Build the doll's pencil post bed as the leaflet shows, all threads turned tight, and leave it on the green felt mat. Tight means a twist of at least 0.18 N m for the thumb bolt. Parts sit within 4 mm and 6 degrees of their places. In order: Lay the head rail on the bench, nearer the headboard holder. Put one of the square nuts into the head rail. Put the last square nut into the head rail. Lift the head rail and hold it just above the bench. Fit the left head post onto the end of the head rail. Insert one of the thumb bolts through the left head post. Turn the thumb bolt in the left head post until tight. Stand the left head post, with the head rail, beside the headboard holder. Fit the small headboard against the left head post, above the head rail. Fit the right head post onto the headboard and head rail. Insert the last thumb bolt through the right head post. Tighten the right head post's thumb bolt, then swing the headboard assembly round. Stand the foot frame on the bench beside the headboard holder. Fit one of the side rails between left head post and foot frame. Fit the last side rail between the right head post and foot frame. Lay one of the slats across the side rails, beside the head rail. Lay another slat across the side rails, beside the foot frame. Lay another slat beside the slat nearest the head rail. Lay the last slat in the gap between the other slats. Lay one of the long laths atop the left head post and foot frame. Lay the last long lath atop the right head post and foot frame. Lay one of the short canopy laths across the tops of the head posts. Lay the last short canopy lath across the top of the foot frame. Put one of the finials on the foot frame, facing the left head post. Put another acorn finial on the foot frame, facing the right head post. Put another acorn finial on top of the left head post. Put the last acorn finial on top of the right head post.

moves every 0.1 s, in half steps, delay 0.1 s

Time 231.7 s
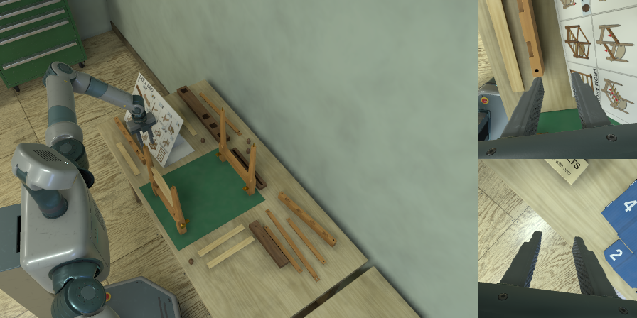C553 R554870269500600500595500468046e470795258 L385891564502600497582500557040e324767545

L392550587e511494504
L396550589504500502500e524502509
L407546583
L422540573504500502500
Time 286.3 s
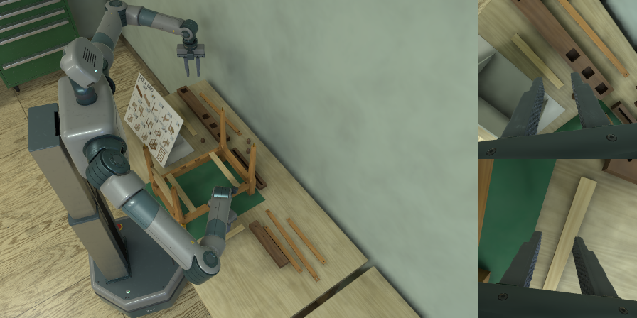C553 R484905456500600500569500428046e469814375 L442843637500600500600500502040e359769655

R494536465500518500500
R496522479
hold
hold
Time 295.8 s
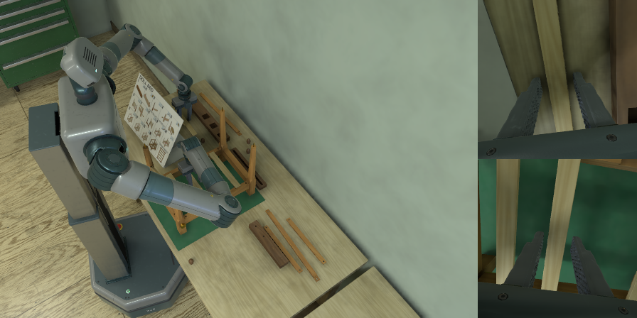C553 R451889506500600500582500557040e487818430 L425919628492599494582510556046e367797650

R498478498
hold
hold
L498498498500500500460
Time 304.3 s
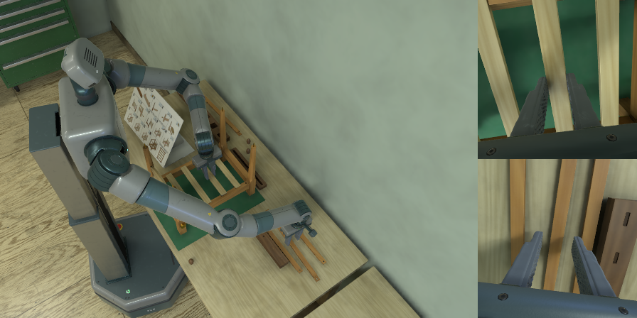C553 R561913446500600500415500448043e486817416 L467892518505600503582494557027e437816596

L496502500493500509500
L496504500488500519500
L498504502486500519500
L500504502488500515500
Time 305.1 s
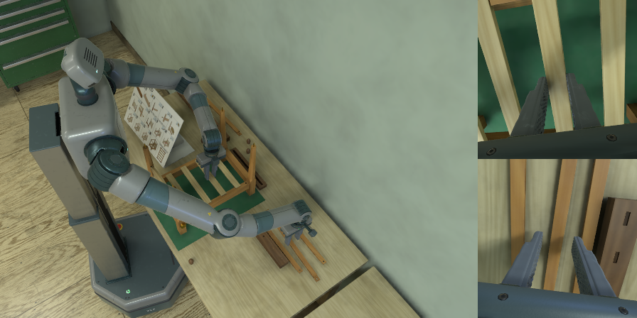C553 R561912447500600500415500448043e486817416 L467894518493600495582509557027e436817598

hold
hold
R496504502 L498500500500500500513
R496512502 L498498500
R496526500 L498490502
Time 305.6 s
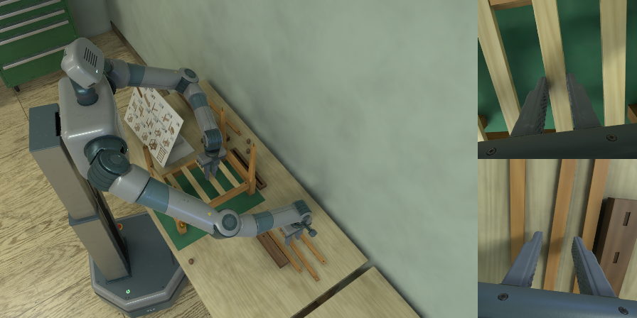C553 R561913447500600500415500448043e486817416 L467894518492600495582509556034e436817598

R498534500 L500478502
R498532500 L502462504
R496524502 L502450504
R496512500498502500500 L500452504
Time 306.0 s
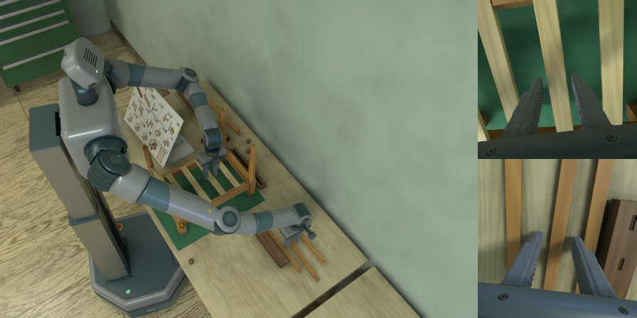C553 R561918447500600500415500447043e486818421 L467892518492600495582509556040e437815598

L500462502
L500478502
L498488502
hold
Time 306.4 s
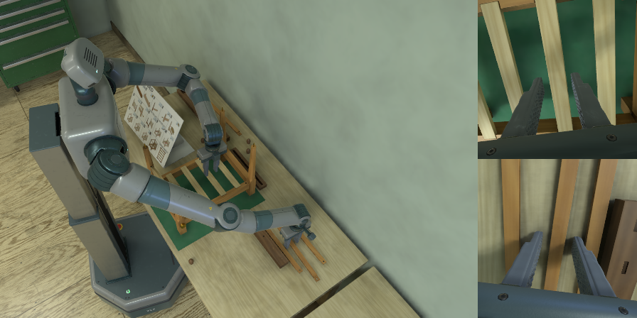C553 R561920446500600500414500448043e486818424 L468885519492600495582509556040e438812599

R496496500500500500460
R496496500500500500460
R496496502500500500461
hold
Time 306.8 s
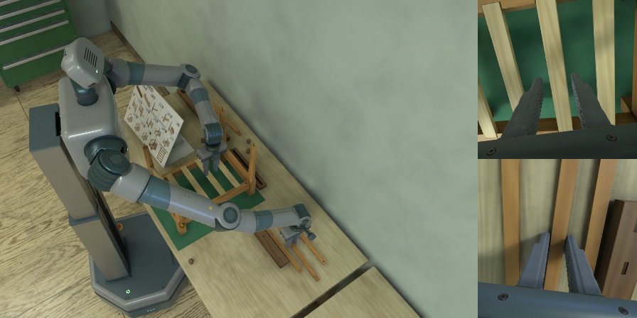C553 R561920446499600500414499448019e486818424 L468885519492600495582509556040e438812599

hold
hold
R496482502 L492500515
R494464501500498498500 L484500533
R485430506500494500500 L473498559
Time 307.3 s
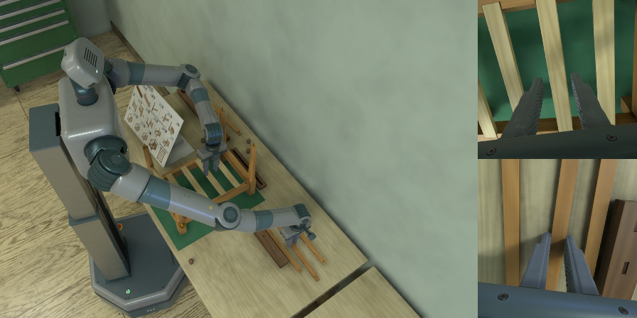C553 R561920447499600500414499448019e486818424 L468885519492600495582509556040e438812600

R472402513500488500500 L463498582500498498500
R455382525500480500500 L456498606
R440374534502472500500 L452498624
R429372541502466502500 L454498632502498498500
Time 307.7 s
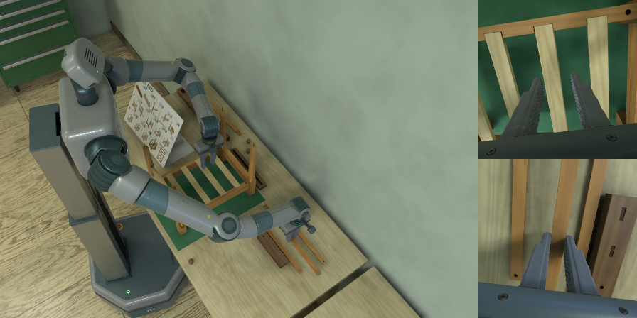C553 R559907448501600499417500444019e485816410 L463885531493600495582509557040e431811610

R425372544502462502500 L457498638e411464601
R423374544500460502500 L463500639502498496500e407460595
R421376544500458502500 L469500641
R417378543500456502500 L475498642502500496500
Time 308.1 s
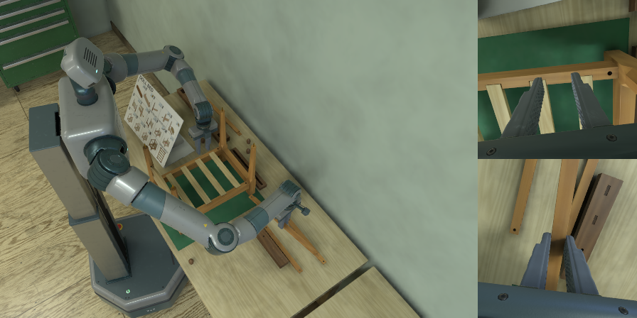C553 R548887455501600500430501428019e484810398 L456885552494600496581507558040e416806627

R411380545500454504500 L481498643
R407386544500452504500 L489498642502498498500
R405390544500450502500 L497502642504498498500
R405398542500448502500 L505508641
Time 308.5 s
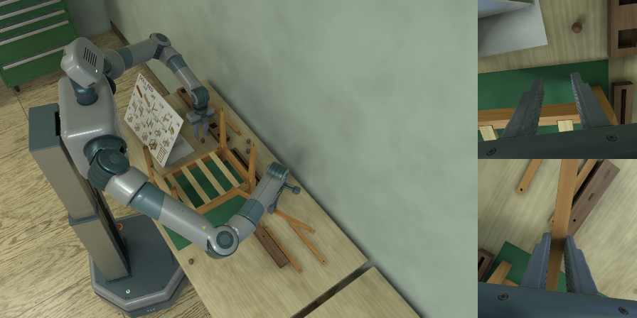C553 R534868462501600500450500413019e485804392 L453885575496600496581506558040e400799640

R405402540500448502500 L513516640504498496500
R403408538500448502500e520448502 L521526637e457478522
R403410538500448502500e526428503 L526536636502498496500e472488513
R403412538500448502500e529420507 L532544632e485494506
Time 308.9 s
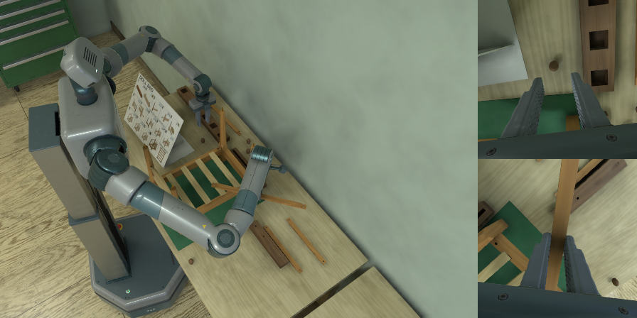C553 R519852469501600499477500403019e486798391 L455887598497600498581504559040e390795645

R403412538500448504500e531414513 L537550627502498496500
R403414538502448504500e528422521 L541556621
R405414540502448504500e529416529 L544562617
R405414540500446502500e528420535 L546566612504500496500
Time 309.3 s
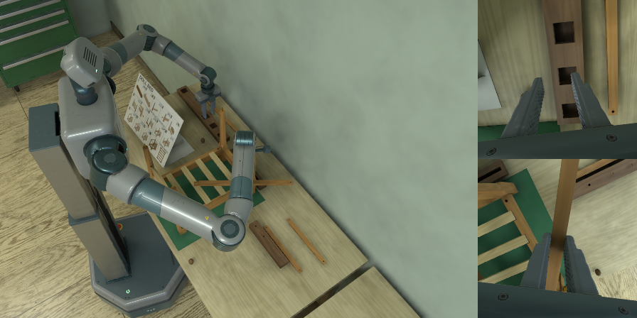C553 R504838475501600499506499400019e491785392 L461895619498600498580503560040e388794646

R405414540500446502500e529424549 L545566605
R405414542500446502500e527420551 L540560591504500496500
R407422540500450502500e524418555 L534550572
R418444537500456502500 L528538553502498496500
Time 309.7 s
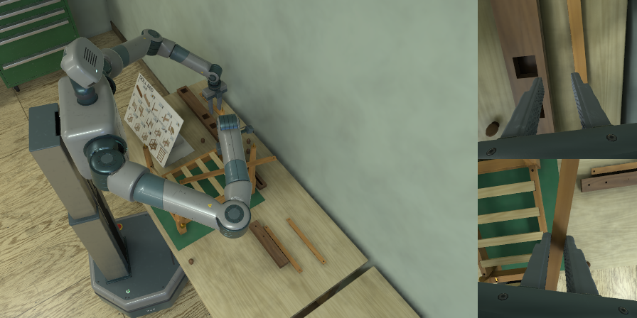C553 R489825481501600500535499406019e495772398 L468906637499600499580502560040e393799643

R431474529500464502500 L520530538
R454502519500474502500 L514518524
R475516509
R490518501
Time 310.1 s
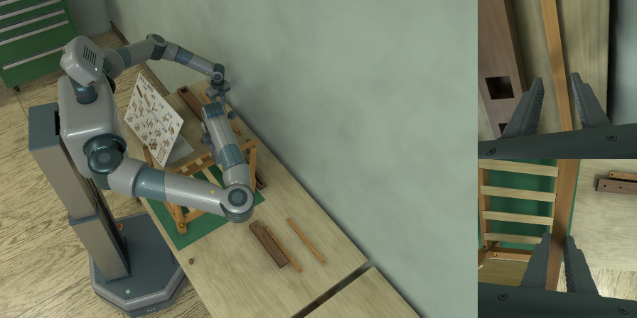C553 R477819487501600499554499416019e498764406 L472912645500600499579501561040e398802639

R496510498
hold
hold
hold
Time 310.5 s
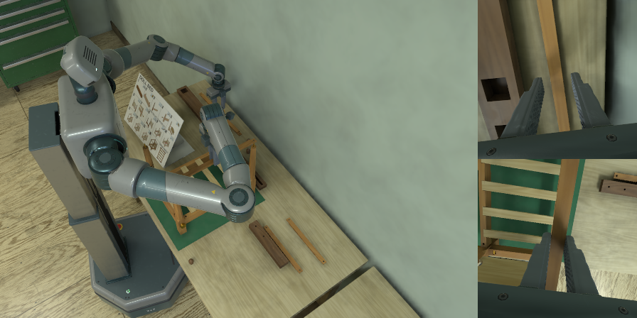C553 R476821487500600500557499418019e498766407 L473913646500600500580500561040e398802639

hold
hold
L500496496
R501500494 L501496494
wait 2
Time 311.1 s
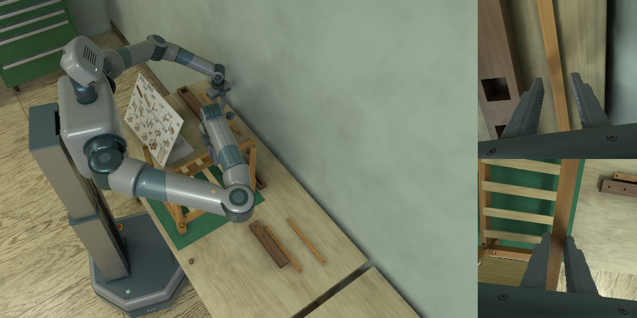C553 R476821487500600499557499418019e498766407 L473913646500600500579500561040e398802639

hold
hold
R498500498
R500502498
R500504498
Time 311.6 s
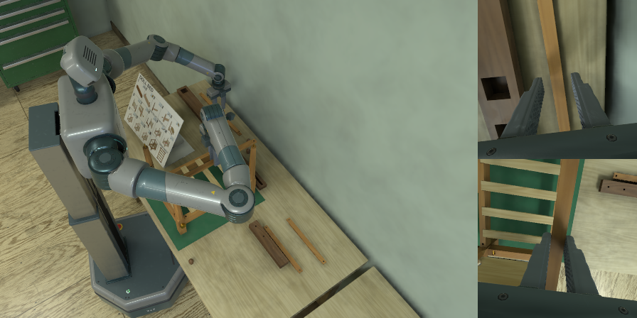C553 R476821487500600499557499418019e498766406 L473913645500600500579500561040e399802639

R500506498500502500500
R498508498
R498510498
R498512498
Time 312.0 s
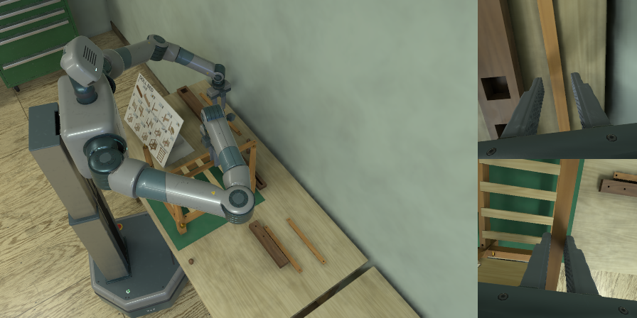C553 R477823487500600499556499417019e498767406 L473913645500600500579500561040e399802639

R498514498
R498518498
R498522498
R498524498
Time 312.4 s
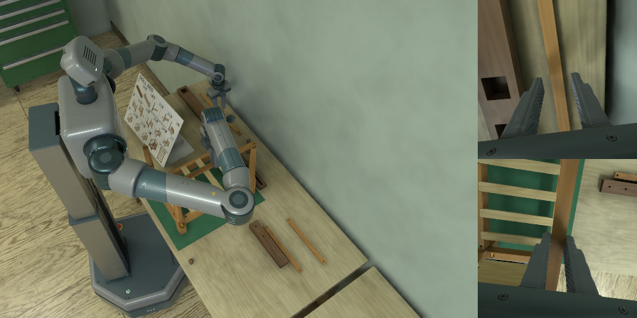C553 R477825487500600499556499417019e498769406 L473913645500600500579500561040e399802639

R498524498
R498518498
hold
hold
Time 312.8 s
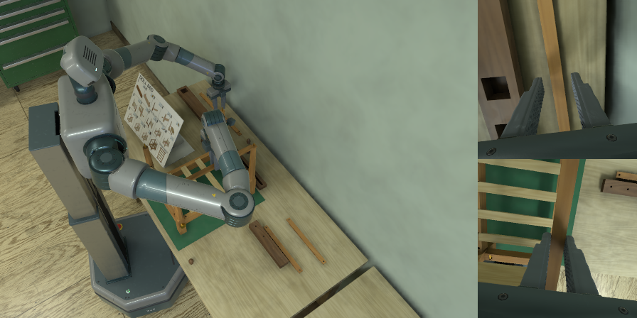C553 R477829487500600499556499417019e498772406 L473913645500600500579500561040e399802639

hold
R498500498500500500517 L498504498
R498498498 L498514498
R498490498 L498528496
R498478498 L498536496
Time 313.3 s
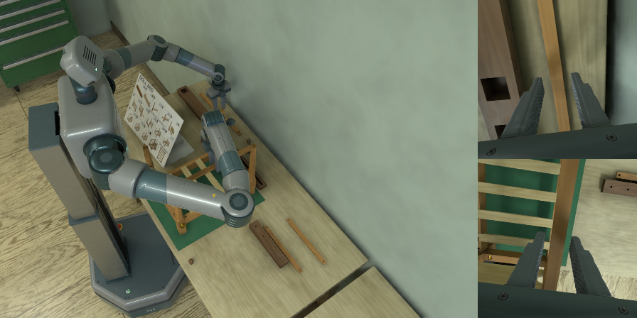C553 R477829487500600499556499417036e498772406 L473913645500600500579500561040e399803638

R498462498 L498534496
R498450498 L498524498
R498452498 L498512498
R498462498
